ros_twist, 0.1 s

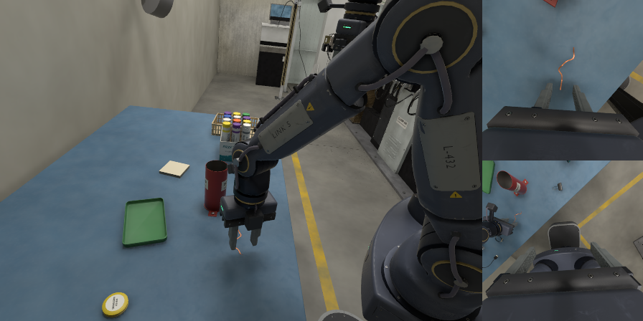R 377 -2 382, 0 0 -100, 0 -100 0, 110. L 401 293 45, 0 0 -100, -53 -85 0, 40. Camera 162 660 504, 51 -70 -50, -77 -63 9

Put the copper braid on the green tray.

right_twist: {linear: {x: 0.000, y: 0.000, z: 0.000}, angular: {x: 0.00, y: 0.00, z: 0.00}}
right_gripper: {position: 0.110}
left_twist: {linear: {x: 0.005, y: 0.002, z: -0.077}, angular: {x: 0.00, y: 0.00, z: 0.00}}
left_gripper: {position: 0.019}
